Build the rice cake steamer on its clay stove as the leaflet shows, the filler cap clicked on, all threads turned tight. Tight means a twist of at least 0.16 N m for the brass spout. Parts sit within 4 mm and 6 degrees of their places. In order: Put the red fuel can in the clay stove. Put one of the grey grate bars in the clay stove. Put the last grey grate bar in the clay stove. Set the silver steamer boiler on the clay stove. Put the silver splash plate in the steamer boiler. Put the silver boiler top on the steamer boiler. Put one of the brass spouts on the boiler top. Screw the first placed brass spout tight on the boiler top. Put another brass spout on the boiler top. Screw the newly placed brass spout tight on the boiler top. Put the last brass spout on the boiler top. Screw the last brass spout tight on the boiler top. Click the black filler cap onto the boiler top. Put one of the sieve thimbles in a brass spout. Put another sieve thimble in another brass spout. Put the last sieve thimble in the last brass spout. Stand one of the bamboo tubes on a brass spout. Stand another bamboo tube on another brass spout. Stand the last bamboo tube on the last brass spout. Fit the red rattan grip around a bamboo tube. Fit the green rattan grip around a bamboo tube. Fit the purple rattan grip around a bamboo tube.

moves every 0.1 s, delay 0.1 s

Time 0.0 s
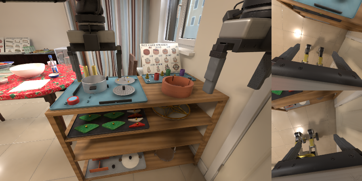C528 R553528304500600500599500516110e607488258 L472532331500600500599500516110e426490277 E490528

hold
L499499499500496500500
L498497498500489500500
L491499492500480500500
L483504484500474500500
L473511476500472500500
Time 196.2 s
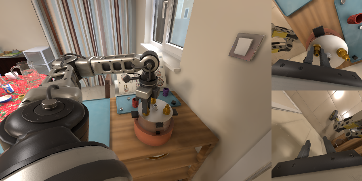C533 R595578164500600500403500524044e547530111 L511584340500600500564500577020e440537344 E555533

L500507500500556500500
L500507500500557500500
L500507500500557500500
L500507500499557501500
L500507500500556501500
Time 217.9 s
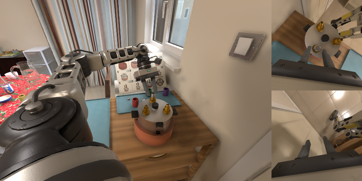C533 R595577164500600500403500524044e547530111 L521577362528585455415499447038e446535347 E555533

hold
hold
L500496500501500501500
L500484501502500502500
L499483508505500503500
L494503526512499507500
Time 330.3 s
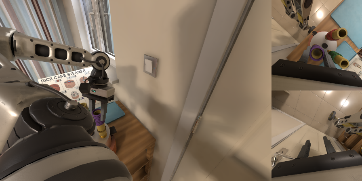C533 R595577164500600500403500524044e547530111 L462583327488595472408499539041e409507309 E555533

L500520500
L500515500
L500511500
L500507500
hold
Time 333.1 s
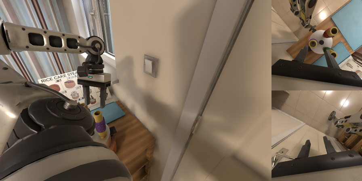C533 R595578164500600500403500524044e547530111 L458569338493595471402500522058e409506307 E555533

L476491560500486500500e509508523
L476492560500486501500
L477493559500487501500
L480494552500488501500e518505528
L485496539501488501500e516501520
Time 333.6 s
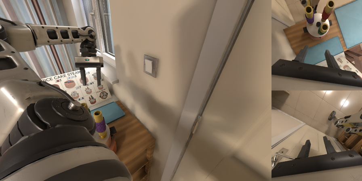C533 R595578164500600500403500524044e547530111 L447564367500595469400500499058e414509317 E555533

L490498524501490501500e510501512
hold
L499501503
hold
hold
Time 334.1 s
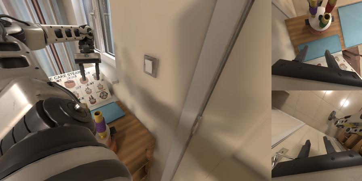C533 R595578164500600500403500524044e547530111 L443564375503595470401499488058e418510324 E555533

L500500500
hold
hold
hold
hold
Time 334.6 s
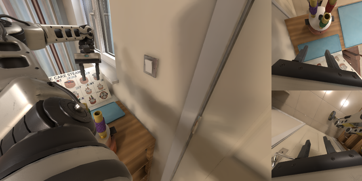C533 R595578164500600500403500524044e547530111 L443564375503595470401499488058e418510324 E555533

hold
hold
hold
hold
hold
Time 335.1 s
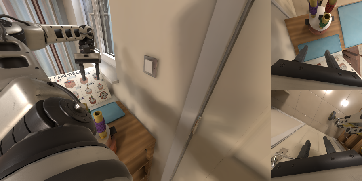C533 R595578164500600500403500524044e547530111 L443564375503595470401499488058e418510324 E555533

done
